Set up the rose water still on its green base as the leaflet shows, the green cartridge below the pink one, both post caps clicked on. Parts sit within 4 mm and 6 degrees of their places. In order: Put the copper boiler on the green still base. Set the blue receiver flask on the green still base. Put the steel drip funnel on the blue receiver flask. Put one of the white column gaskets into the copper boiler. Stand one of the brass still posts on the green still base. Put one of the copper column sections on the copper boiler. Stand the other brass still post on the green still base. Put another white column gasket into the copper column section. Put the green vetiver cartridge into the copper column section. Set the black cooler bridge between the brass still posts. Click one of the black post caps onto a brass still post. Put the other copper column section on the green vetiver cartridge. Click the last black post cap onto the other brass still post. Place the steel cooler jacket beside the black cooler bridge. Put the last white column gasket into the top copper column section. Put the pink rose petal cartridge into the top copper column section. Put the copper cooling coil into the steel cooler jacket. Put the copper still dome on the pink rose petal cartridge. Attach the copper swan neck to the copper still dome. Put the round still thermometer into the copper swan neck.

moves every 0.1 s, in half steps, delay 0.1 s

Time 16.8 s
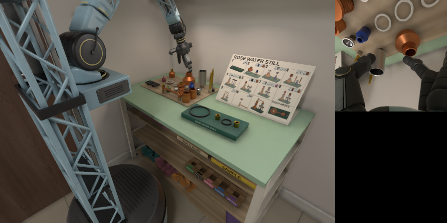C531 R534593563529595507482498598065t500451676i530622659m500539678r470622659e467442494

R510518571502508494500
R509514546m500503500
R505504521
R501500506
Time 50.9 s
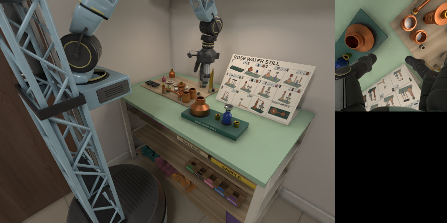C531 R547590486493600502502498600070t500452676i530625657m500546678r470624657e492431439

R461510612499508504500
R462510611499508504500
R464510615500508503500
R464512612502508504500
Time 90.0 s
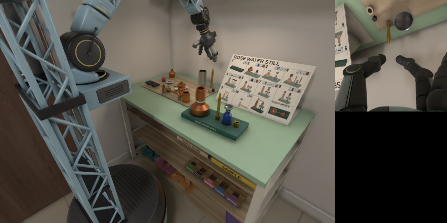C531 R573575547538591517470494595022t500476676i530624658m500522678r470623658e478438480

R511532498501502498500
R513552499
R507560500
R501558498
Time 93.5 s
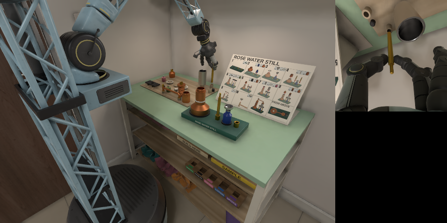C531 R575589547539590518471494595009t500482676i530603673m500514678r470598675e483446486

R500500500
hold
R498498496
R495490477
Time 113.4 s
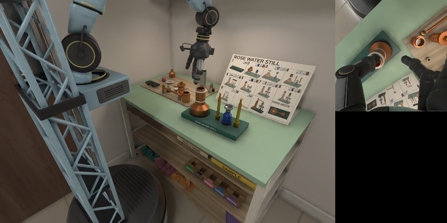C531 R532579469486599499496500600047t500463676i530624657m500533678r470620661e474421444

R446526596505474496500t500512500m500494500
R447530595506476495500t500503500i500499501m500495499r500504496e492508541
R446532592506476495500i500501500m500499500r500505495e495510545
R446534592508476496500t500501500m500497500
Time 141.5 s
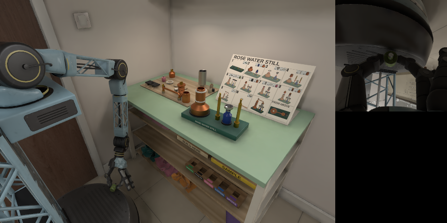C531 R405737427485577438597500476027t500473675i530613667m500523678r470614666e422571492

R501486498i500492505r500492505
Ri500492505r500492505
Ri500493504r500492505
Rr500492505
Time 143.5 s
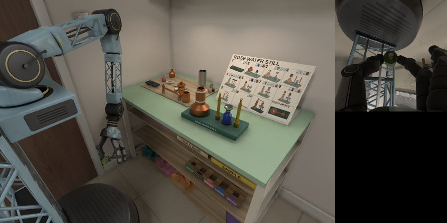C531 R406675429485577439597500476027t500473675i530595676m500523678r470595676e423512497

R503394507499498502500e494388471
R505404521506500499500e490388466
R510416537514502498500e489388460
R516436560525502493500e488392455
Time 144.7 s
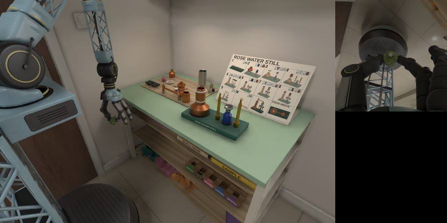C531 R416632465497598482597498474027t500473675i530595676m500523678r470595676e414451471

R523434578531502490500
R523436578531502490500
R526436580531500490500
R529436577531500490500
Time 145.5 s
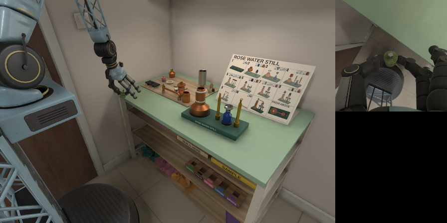C531 R428606497510596525596497471027t500473675i530595676m500523678r470595676e407429449

R569492569537502487500e529518518
R568512566539502486500e538538540
R566516562539502486500e542548545
R562510561539502486500e541550546
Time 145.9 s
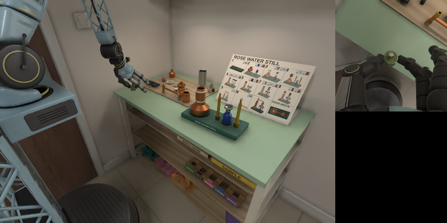C531 R441604512518586547595496470027t500473675i530595676m500523678r470594676e412432450

R557506561539502486500
R551518549534502487500
R544536531527502490500
R531554512517500493500
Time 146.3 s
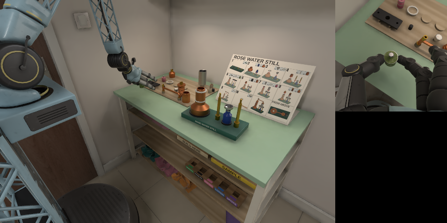C531 R453606523525571566595496468027t500473675i530595676m500523678r470594676e421441459

R518560498510500497500
R509558491
R504548498e514548535
R502528501e503530524
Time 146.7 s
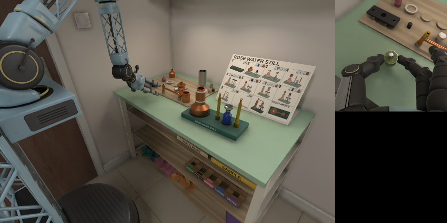C531 R456617524527567570595496468027t500473675i530595676m500523678r470594676e429454467

R500510500e499512509
Re500502500
hold
hold
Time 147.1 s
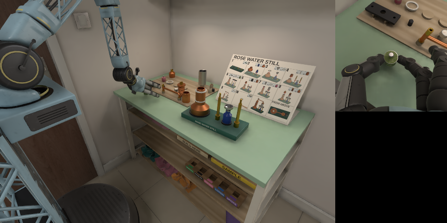C531 R456619524527566570594496468027t500473675i530595676m500523678r470594676e429458470

R500510500
R500520500
R500524500
R500518500
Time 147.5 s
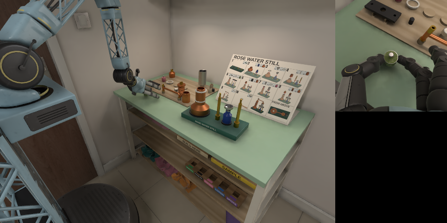C531 R456622524527567570595496468027t500473675i530595676m500523678r470594676e430460471

R501514498
R500514500
R500512500
R500512500
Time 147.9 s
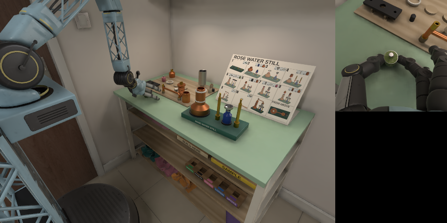C531 R456624524527566570594495467026t500473675i530595676m500523678r470595676e431463473

R500512500
hold
hold
hold
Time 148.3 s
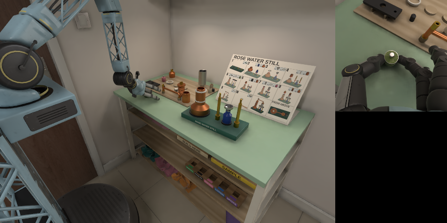C531 R456625524528566570594494468026t500474675i530595676m500524678r470595676e430463474

R500506500t500506498m500489497
R500502500t500501500m500499500
R500500500t500499500m500501500
hold
Rt500499500m500500499
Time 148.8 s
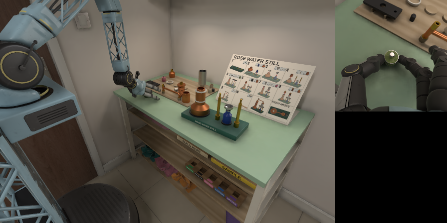C531 R456624524528566569594495468030t500473675i530595676m500526679r470595676e431463473

R500498500t500499500m500500499
R500494500t500495500i500502499m500505500r500502499
R500488500t500489500i500515492m500510500r500512493
R500480500i500517491r500519489
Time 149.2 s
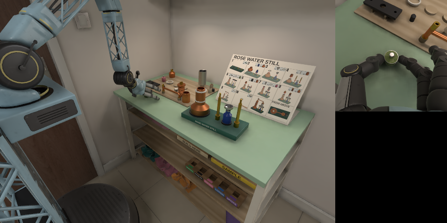C531 R456624524527567570594495468034t500470676i530596676m500528678r470596676e431463473

R500474500t500494500i500516490r500517490
R501466498i500515489m500502499r500514491
R503458500i500513490r500511492
R503448500r500510493e479452470
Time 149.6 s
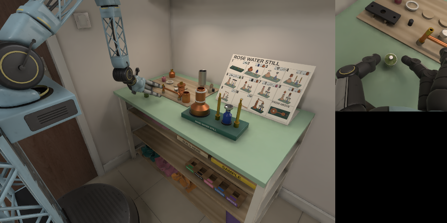C531 R457618524527566570594496467050t500463676i530617663m500535678r470616664e430458470

R500446500i500505496r500507494
R500462500i500502498
hold
Ri500501499
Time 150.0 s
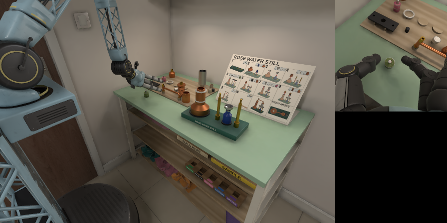C531 R457609523527566570594496467050t500463676i530624658m500535678r470624657e427449464

hold
hold
R501498506485500504500t500503500m500497500
R502496511470498508500t500507500m500494500
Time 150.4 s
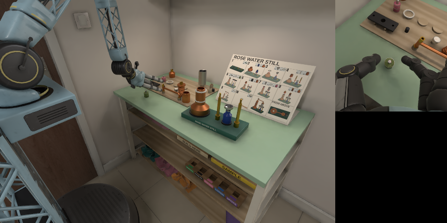C531 R457610524527567569594496467049t500463676i530625657m500535678r470624657e427449464

R503490512461498509500t500510500m500491500
R503492507459498510500t500511500m500489500
R503494507459498510500t500507500m500493500
R501496506459498510500t500503499i500498502m500496499r500498502
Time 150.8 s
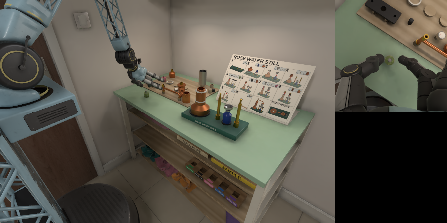C531 R457609525521584550595494470030t500472676i530625657m500526678r470624657e422442459

R503496507460498508500t500501500i500500501m500500501r500501500
R503496507460498508500t500503500m500497500
R503496507460498508500m500497501
R503496507460498508500t500501500m500497499r500499501
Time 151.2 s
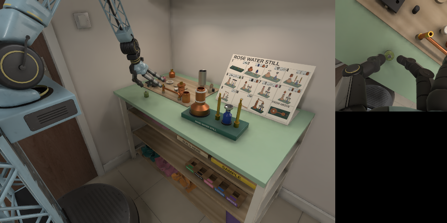C531 R457609526516595526596491473024t500475675i530624657m500523678r470625657e421441458

R502496511460498508500t500504499i500498502m500493498r500495504e511528525
R503496512461498506500t500501500i500501499m500499500r500499500
R504498508474498506500t500502500i500501499m500497500r500499500
Rt500499501i500502498m500502502r500503497
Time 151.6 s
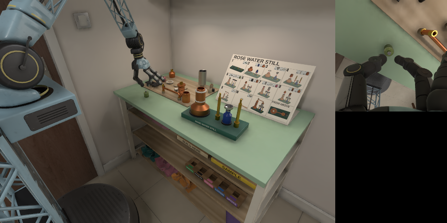C531 R458608527511599500597489477018t500478675i530623659m500519677r470622659e423446462

R500500500t500501500m500499500r500502499
Rt500500501i500503497m500502501
Rm500501500
hold
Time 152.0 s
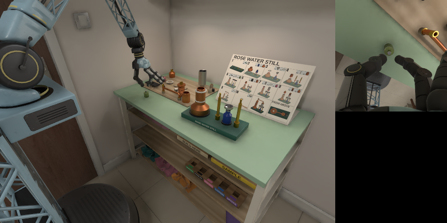C531 R458608527510599498597490477018t500478676i530622659m500519678r470625657e424447464

R501502498
R502520497
R503538495498500499500
R503546495
R501540498
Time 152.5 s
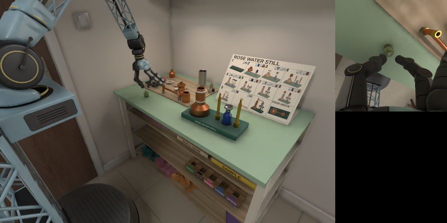C531 R458611527510599497597490477019t500478676i530622659m500520678r470625657e424450466

R500530500501500498500
R500522500
R499512502
hold
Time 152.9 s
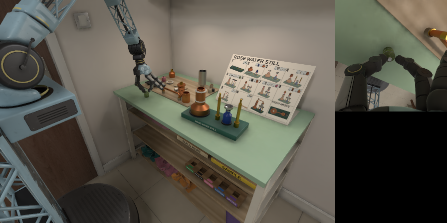C531 R459618527511599497597489477019t500478676i530622659m500520678r470624657e425454469

Rt500499500
R501504498
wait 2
R501502498
R501500498t500498501
R498500499
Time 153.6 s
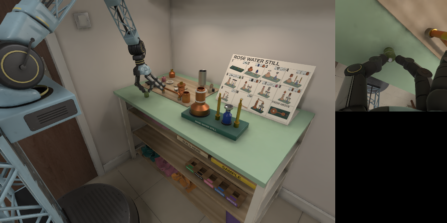C531 R458618527511599498597489477018t500478675i530622659m500520678r470624657e425454469

R497502500
R497502500
hold
hold
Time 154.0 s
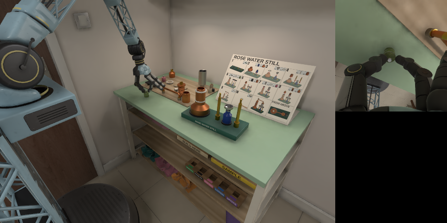C531 R458618527511599498597489477019t500478676i530622659m500520678r470624657e424454469

Rt500501500i500503498m500498500
Rt500505500m500495500
hold
Rt500504500m500495500
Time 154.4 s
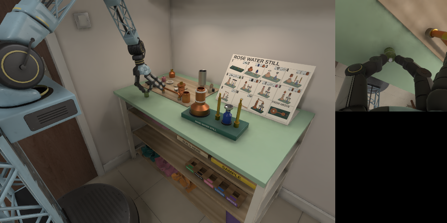C531 R458618527511599498597489477014t500481676i530624658m500517678r470624657e424454470

Rt500504500m500495500
Rt500504500m500499500
Rt500499500m500498499
Rt500502499i500499501m500494497
Rt500504498i500494506m500488495r500496504
Rt500506498i500493506r500491507
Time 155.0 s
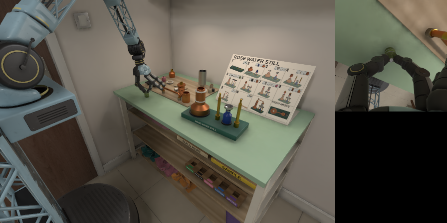C531 R458618527511599498597489477009t500483676i530624657m500515678r470624657e424454469

Ri500492506r500491508
Ri500492506r500490507
R500500500i500492506r500495504
R500498500i500492505r500495503
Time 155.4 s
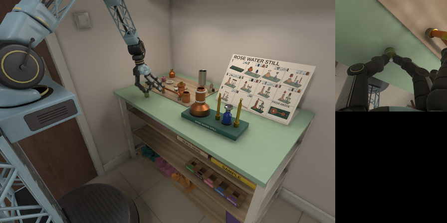C531 R458618527511599498597489477007t500484675i530616664m500514678r470613667e424454469

R500494500i500492505r500493504
R501490498i500492505r500495503
R500484500i500492505r500494503
R500480500i500492505r500494503
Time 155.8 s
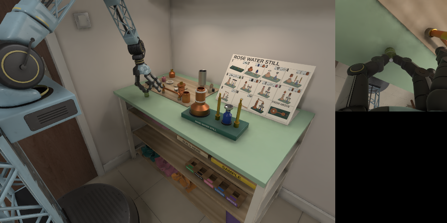C531 R458618527511599497597489477007t500483675i530606670m500514678r470606671e424453469

R500474500
R501470498i500496502r500494503
R500474500
hold
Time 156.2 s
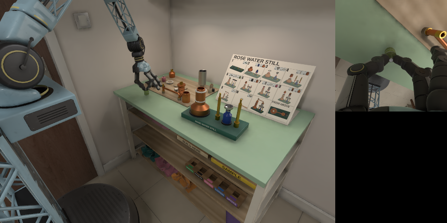C531 R458613527511599498597489477007t500484675i530599675m500514678r470600674e423450467

Ri500499500r500497501
hold
hold
R519488484i500498501
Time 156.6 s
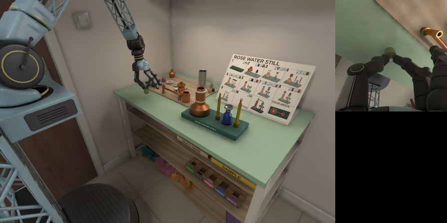C531 R458611527511599497597489477007t500484675i530596676m500514678r470595676e423449466

R539476466
R559464449502498501500e537472448
R566458442500496503500e544468438
R575454436500496503500e543466433
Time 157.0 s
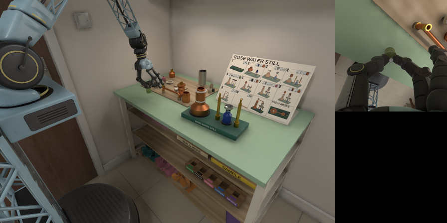C531 R464607521511599498597489478007t500483675i530595677m500514678r470595676e426446461

R580450432500496500500e539466432
R580450429500494500500e538468429
R580450429500494503500e536470430
R582452431500494503500e532474432
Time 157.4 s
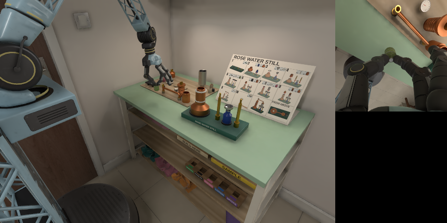C531 R480597508511599499598489481007t500483675i530595677m500514678r470595676e434439447

R582450431e529478432
R582450431500494500500
R582450431
R582452431500494503500
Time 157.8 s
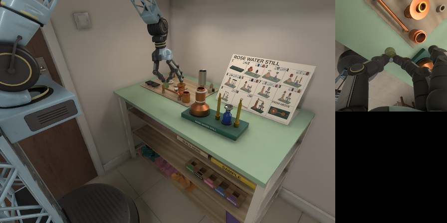C531 R496587493510600499598490485007t500483675i530595677m500514678r470595676e440434433

R580454429500494503500
R583456429
R583456429500496500500
R583460429500494500500
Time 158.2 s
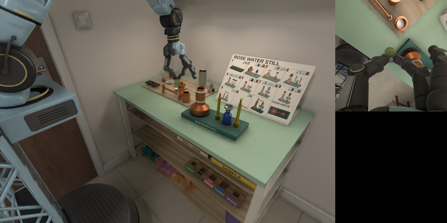C531 R513578479508600500599492489007t500483675i530595677m500514678r470595676e445431421

R584464427500494500500e530502448
R580478429499494502500t500506497m500491497
R575488436
R563500447502498501500
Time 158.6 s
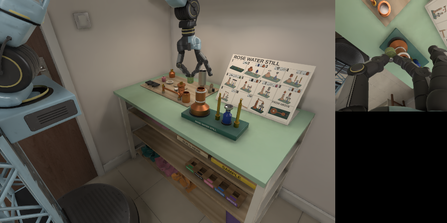C531 R529571464508600500599492493007t500484675i530595677m500514678r470595676e450431410

R547506458
R527506475
R510502493
R500498500
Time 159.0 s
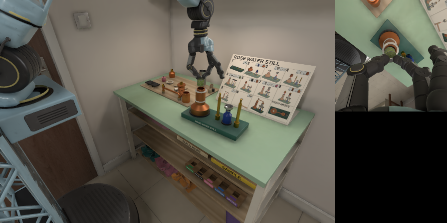C531 R540572456507600501600493494007t500484675i530595677m500514678r470595676e456434406

R498500499498500499500
hold
hold
R498508499496500495500
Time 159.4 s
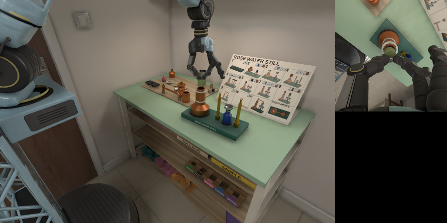C531 R540572456507600501600493494007t500484675i530595677m500514678r470595676e455434406

R500516497494500491500
R497518500
R498516499
R501514498
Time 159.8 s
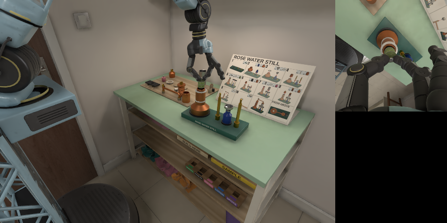C531 R539574455511599498599489494007t500484675i530595677m500514678r470595676e454434409

R500514500
R499508502
hold
R500500500
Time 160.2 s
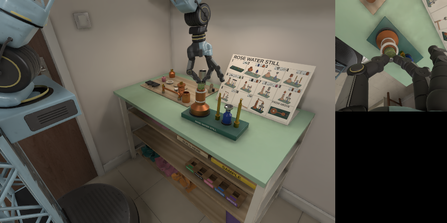C531 R540577455511599498599489494007t500484675i530595677m500514678r470595676e455435410

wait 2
R500514500
R500526500
R500532500
R500524500
